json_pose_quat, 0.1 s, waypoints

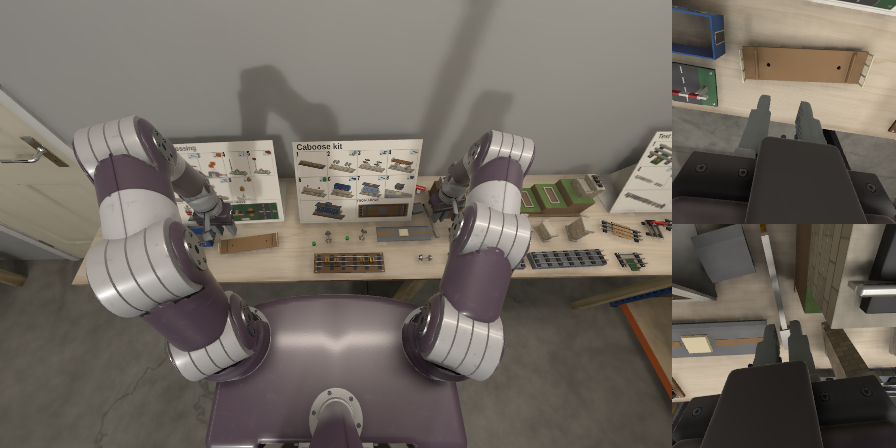R 492 -364 59, -4 -3 -100, 19 -98 3, 14. L 395 341 141, 0 0 -100, 1 -100 0, 30. Base. Head 0 60. Camera 10 0 859, 49 0 -87, 0 -100 0
{"right": {"position": [0.492, -0.364, 0.059], "rotation": [0.016, 0.995, 0.096, -0.020], "gripper": 0.014}, "left": {"position": [0.395, 0.341, 0.141], "rotation": [0.000, -1.000, -0.007, -0.002], "gripper": 0.030}, "base": [0.000, 0.000, 0.000], "head": [0.001, 1.051]}

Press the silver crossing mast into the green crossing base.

{"right": {"position": [0.492, -0.364, 0.050], "rotation": [0.017, 0.995, 0.096, -0.018]}, "left": {"rotation": [0.000, -1.000, -0.002, -0.003]}, "base": [0.000, 0.000, -0.001], "head": [0.003, 1.048]}
